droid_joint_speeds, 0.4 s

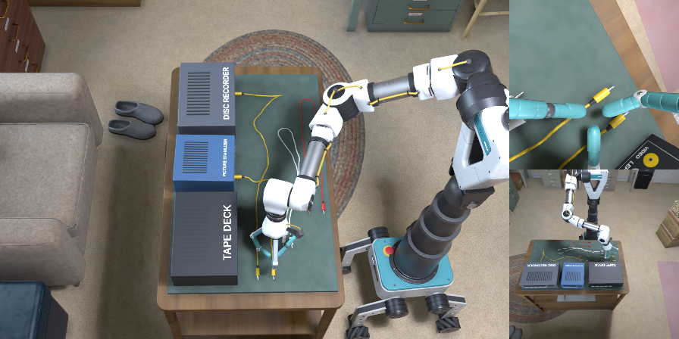R joints 62 15 -80 82 69 -68 40, 607 119 40, 4 37 -93, 91 36 19, 21, tips 0 -17 167, 15 8 168, -15 8 167. Torso joints 434. Base. Camera 778 775 1785, -7 -50 -86, -99 11 2

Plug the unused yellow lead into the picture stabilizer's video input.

[-0.07, -0.17, -0.03, -0.29, -0.03, 0.11, -0.13, 0.88, 0.000, 0.000, 0.000, 0.000, 0.000, 0.000, 0.000, 0.000, 0.000, 0.000, 0.000, 0.000, 0.000]
